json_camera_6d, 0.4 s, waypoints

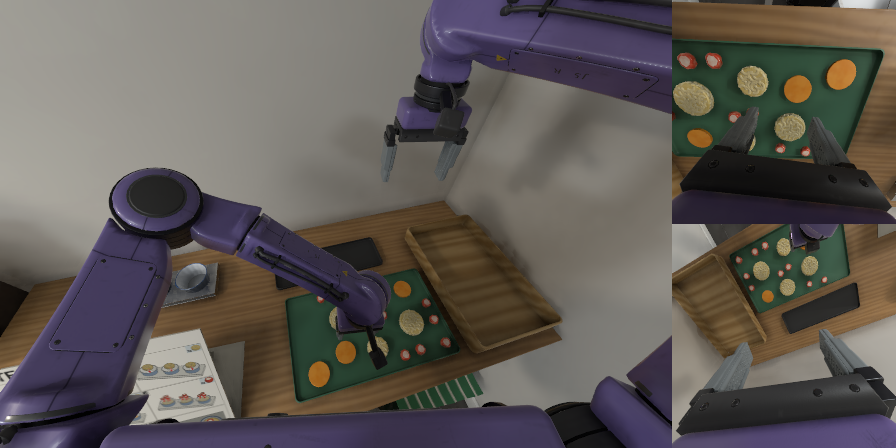R 144 -97 417, 0 65 76, -100 3 -3, 94. L 50 266 558, -1 65 76, -99 7 -8, 70. Base. Head -2 49. Camera 1530, 0 -65 -76
{"right": {"position": [0.144, -0.097, 0.417], "rotation": [0.041, 0.757, -0.652, -0.999, 0.031, -0.026], "gripper": 0.094}, "left": {"position": [0.050, 0.266, 0.558], "rotation": [0.104, 0.752, -0.650, -0.994, 0.070, -0.078], "gripper": 0.070}, "base": [0.000, 0.000, 0.000], "head": [-0.039, 0.860]}

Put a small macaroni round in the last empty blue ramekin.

{"right": {"position": [0.144, -0.097, 0.417], "rotation": [0.041, 0.758, -0.651, -0.999, 0.030, -0.027], "gripper": 0.094}, "left": {"position": [0.110, 0.311, 0.583], "rotation": [0.088, 0.757, -0.647, -0.996, 0.064, -0.061], "gripper": 0.070}, "base": [0.000, 0.000, 0.000], "head": [-0.039, 0.860]}
